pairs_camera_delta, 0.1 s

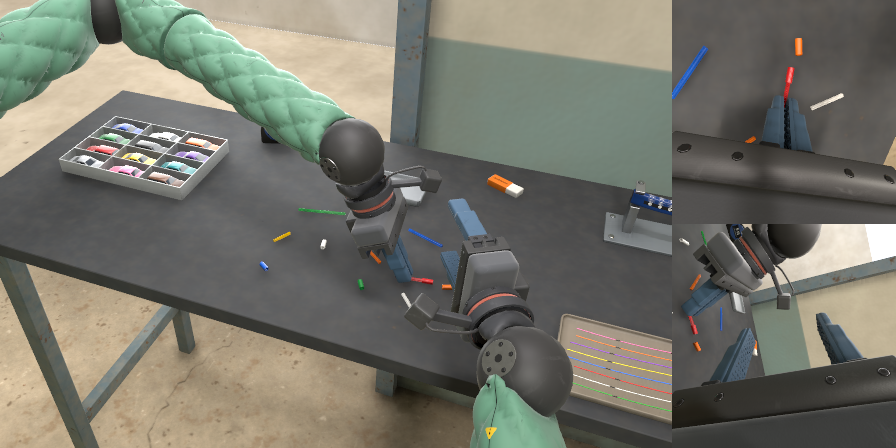R 143 13 777, -17 -62 77, 1 -78 -63, 70. L 99 69 953, 38 79 49, -27 60 -76, 3. Camera 662, 0 -78 -62

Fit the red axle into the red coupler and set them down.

R: position x=+0 y=+0 z=+0 | L: position x=+0 y=+0 z=+1 grip=+14
